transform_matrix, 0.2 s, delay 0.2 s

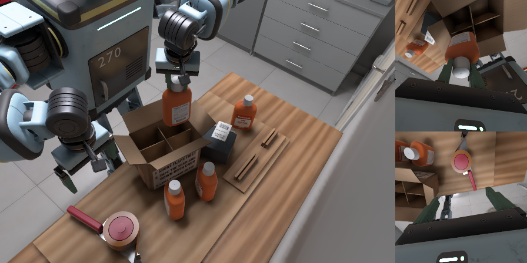R 355 -355 334, 0 0 -100, 0 -100 0, 110. L 349 -27 384, -13 16 -98, -81 -59 1, 37. Base. Camera 725 -508 938, -32 53 -78, 80 59 8
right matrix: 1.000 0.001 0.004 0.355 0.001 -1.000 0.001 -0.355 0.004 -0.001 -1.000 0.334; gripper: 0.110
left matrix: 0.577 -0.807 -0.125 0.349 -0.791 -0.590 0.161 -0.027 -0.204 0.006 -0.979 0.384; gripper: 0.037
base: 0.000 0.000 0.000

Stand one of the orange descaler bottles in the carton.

right matrix: 1.000 0.001 0.006 0.354 0.001 -1.000 0.001 -0.354 0.006 -0.001 -1.000 0.334
left matrix: 0.579 -0.806 -0.125 0.349 -0.790 -0.592 0.159 -0.026 -0.202 0.007 -0.979 0.378; gripper: 0.000
